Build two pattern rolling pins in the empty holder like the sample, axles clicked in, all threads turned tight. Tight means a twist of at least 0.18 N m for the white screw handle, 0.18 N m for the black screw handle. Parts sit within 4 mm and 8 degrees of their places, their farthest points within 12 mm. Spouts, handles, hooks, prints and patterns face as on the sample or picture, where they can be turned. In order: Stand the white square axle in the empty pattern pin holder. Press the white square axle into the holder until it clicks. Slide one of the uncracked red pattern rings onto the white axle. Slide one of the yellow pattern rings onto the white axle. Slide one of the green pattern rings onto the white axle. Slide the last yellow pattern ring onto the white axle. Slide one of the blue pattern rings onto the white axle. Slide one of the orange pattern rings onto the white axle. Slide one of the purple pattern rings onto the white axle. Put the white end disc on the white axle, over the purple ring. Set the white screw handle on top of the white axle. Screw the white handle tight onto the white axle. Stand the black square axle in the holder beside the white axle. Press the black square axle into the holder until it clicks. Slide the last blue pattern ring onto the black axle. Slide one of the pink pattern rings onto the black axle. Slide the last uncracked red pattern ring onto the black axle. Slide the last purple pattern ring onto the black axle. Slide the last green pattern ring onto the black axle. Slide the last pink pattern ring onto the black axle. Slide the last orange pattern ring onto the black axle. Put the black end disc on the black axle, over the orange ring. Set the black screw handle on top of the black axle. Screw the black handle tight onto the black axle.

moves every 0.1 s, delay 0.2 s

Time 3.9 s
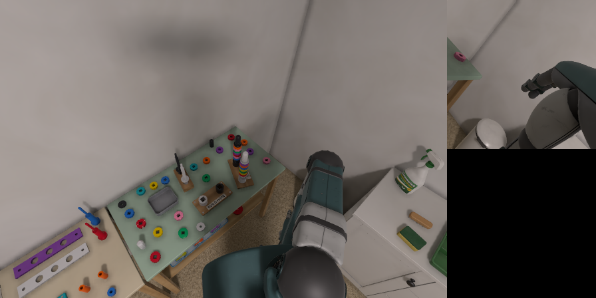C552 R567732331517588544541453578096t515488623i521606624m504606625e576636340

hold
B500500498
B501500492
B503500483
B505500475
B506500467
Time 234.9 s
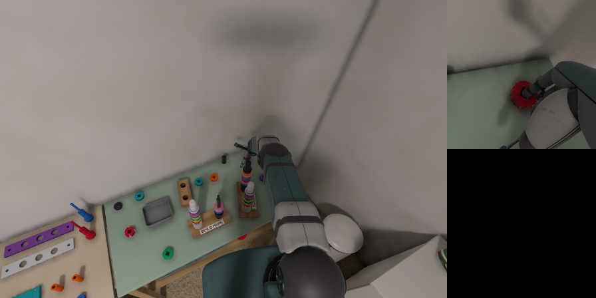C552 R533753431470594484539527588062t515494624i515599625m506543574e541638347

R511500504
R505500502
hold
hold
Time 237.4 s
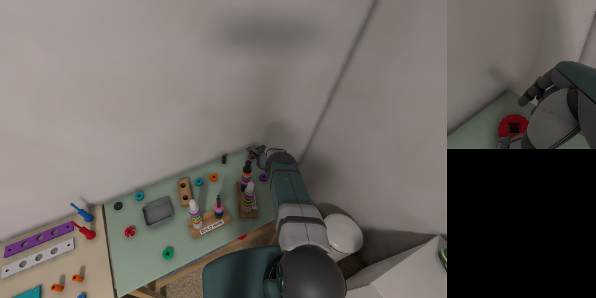C552 R544753444455579542568500573034t515513624i515580626m506543574e546644346

hold
hold
hold
hold
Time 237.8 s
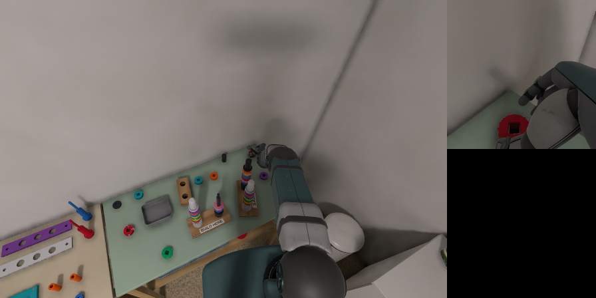C552 R544749444455579542568500573035t515513624i515581625m506543574e547639347

hold
R500507498
R500513497
R500514498
R500510500
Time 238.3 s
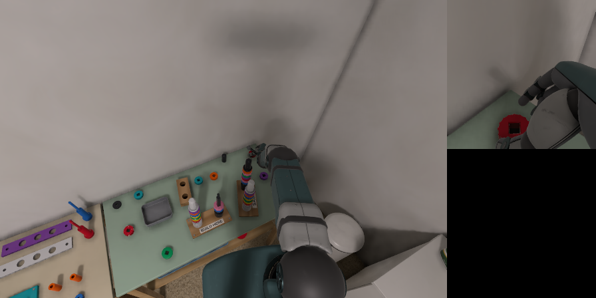C552 R544752444455579542568500573035t515513624i515581625m506543574e547643346

R500506500
hold
hold
Rt500505500i500495500
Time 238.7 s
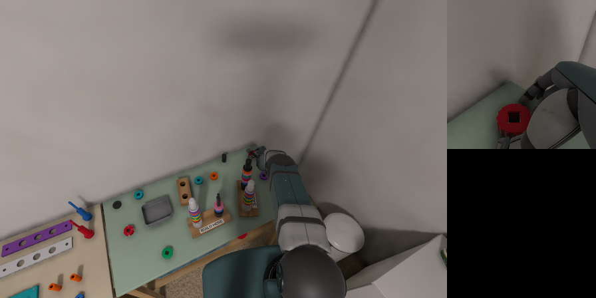C552 R544755443455579542568500573035t515513624i515581625m506543574e546647344

hold
Rt500505500i500495500
Rt500504500i500495500
Rt500499500i500499500
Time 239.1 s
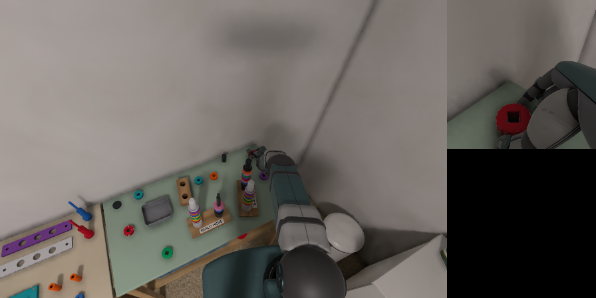C552 R544755443455579542568500573028t515517624i515576625m506543574e546646344

Rt500503500i500497500m500500499
Rt500507499i500493499m500500497
Rt501511498i501490498
Rm500500497
Rt500511498i501489498m500500497
Rm500500497
Rm500500497
Rm500500497
R500500500499499499500
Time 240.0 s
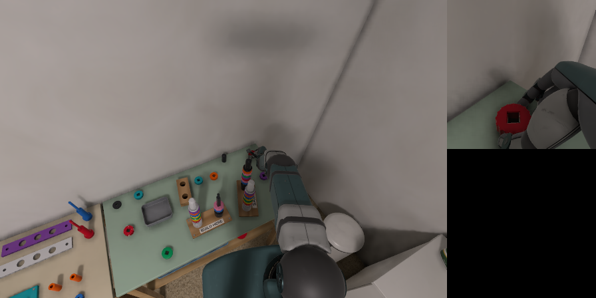C552 R544755443455579542568500573026t515518624i515574625m506544568e546646344

R500499500497497497500m500500497
R499499501495495494500
R498499502491490489500
R498498503489484485500m500501498
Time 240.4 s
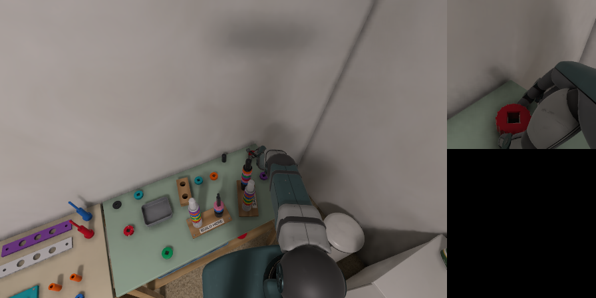C552 R544755444457582537565500576026t515518624i515574625m506544565e546646345

R498498503489482483500
R498499502491482485500
R499500501493486488500
R500500501496490492500
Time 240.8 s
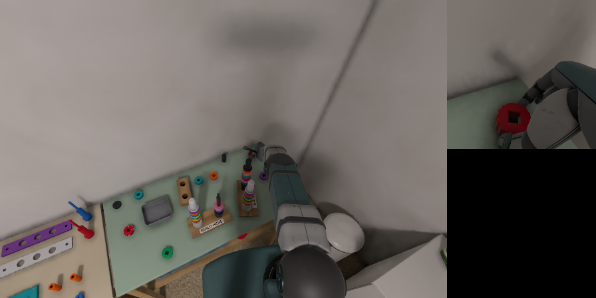C552 R543755444472595514543500590026t515519624i515574625m506545563e546646345

R500499501498495496500
Rt500508499i501492499
Rt500503500i500497500
Rt500499500i500501500
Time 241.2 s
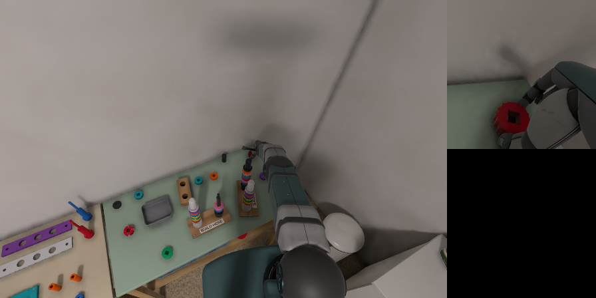C552 R543755444478597508535501594026t515519624i515574625m506545563e545648344

Rt500497500i500503500
Rt500495500i500505500
hold
Ri500503500m500499504
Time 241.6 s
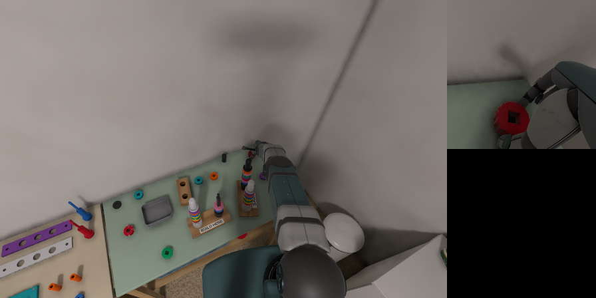C552 R543755444478597508535501594030t515516624i515577625m506545563e545648344

Rm500499507
Rm500499507
R500500500502504503500m500500506
R501500499503508506500m500500504
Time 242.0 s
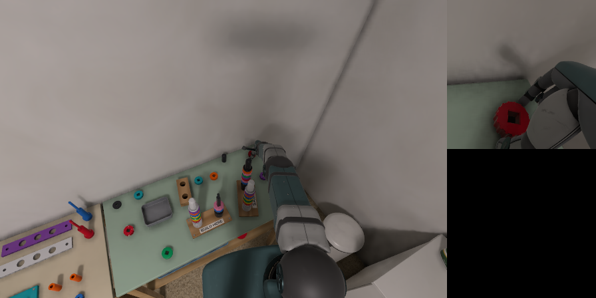C552 R543755444478597508535501594034t515513624i515580625m506543569e545648344

R502500499505513510500i500501500m500500503
R502501498507516513500
R501501498505511510500
R500500499503505505500t501505500i501495500
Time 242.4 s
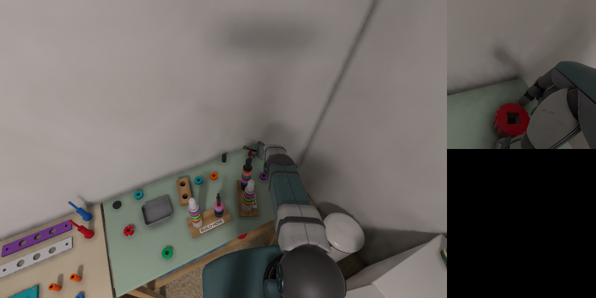C552 R544755444466592520551500586034t515513624i515581625m506543574e546645345

R500500500
Rt500505500i500495500
R500500500500500500500t500504500i500495500
Rt500504500
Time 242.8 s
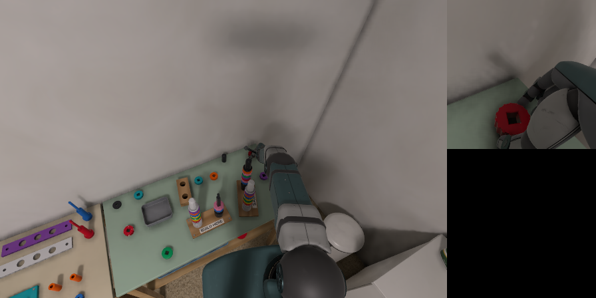C552 R543755444463590524555500583028t515517624i515576625m506543574e546645345

Rt500502500i500497500
Rt501506499i501494499m500500498
Rt501510498i501490498m500500497
R500499500m500500497
R500493500t500511498i501489498m500500497
R500485499m500500497
R497473495m500500497
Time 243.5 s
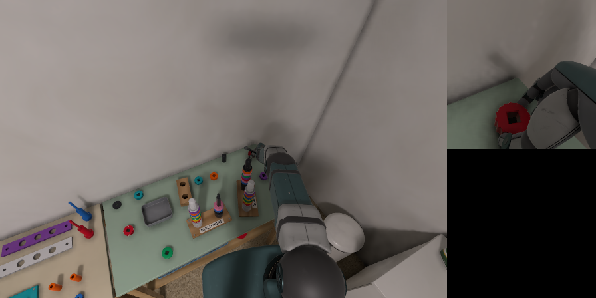C552 R543754444463590524555500583025t515519624i515574625m506543570e546643346

R492462490500499500500m500500497
R486457482500498500500
R481457474499497500500m500500497
R478458470499496500500
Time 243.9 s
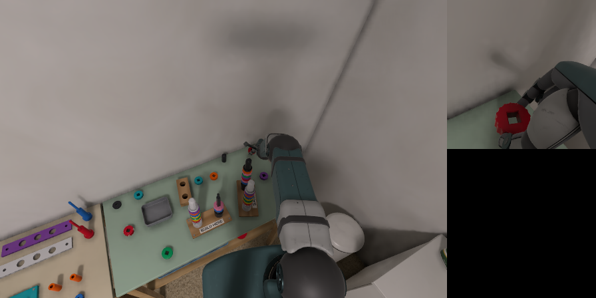C552 R540739439463590524554500584025t515519624i515574625m506543567e545621350

R476459469499496500500
R475459469499496500500m500501498
R475459469499496500500
R475460468500495500500
